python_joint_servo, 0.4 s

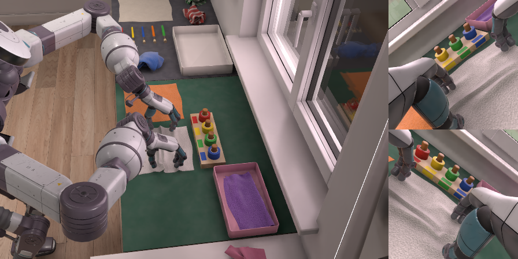R joints 134 41 -108 124 50 -68 84, 681 -44 34, -1 0 -100, 99 17 -1, 62, tips 21 17 153, 30 99 154, 6 99 154. L joints 119 57 -91 129 46 -75 76, 668 156 33, 0 0 -100, -100 4 0, 62, tips 21 -17 153, 30 -99 154, 6 -99 155. Torso joints 286. Base. Camera 675 -1175 1287, 7 72 -69, 100 -6 4
right.servo_j([2.339, 0.723, -1.889, 2.167, 0.874, -1.194, 1.473])
right.gripper.move(0.062)
right.move_thumb(0.021, 0.017, 0.153)
right.move_index(0.030, 0.099, 0.154)
right.move_middle(0.006, 0.099, 0.154)
left.servo_j([2.072, 0.992, -1.596, 2.255, 0.808, -1.316, 1.329])
left.gripper.move(0.062)
left.move_thumb(0.021, -0.017, 0.153)
left.move_index(0.030, -0.099, 0.154)
left.move_middle(0.006, -0.099, 0.155)
torso.move(0.286)
base.move(0.000, 0.000, 0.000)

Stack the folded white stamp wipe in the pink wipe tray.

right.servo_j([2.321, 0.722, -1.893, 2.164, 0.853, -1.191, 1.480])
left.servo_j([2.054, 0.991, -1.601, 2.252, 0.787, -1.308, 1.334])
left.move_thumb(0.021, -0.016, 0.153)
